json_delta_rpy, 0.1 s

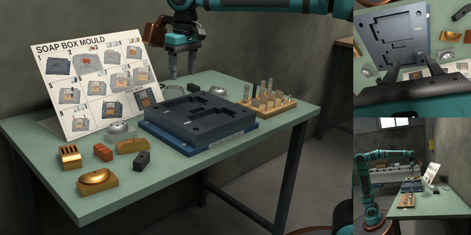R 600 192 1017, 0 -1 -100, 3 100 -1, 66. Camera -72 929 1332, 62 -66 -42, -72 -69 3

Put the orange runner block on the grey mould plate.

{"arm": {"position": {"x": 3.2, "y": 26.8, "z": -8.4}, "rotation": {"roll": -0.2, "pitch": 0.0, "yaw": -0.2}, "grip": 0.55}}
